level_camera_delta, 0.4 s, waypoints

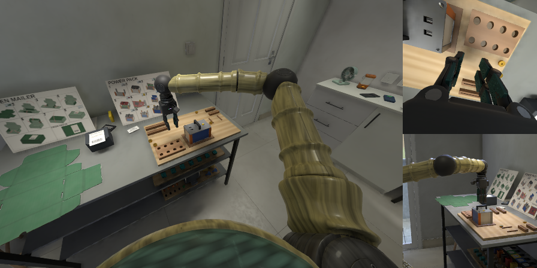R -171 479 610, 0 100 -1, -88 0 -47, 36. Camera 617, 0 67 74, 100 0 0

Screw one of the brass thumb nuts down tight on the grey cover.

R359569477500500500500
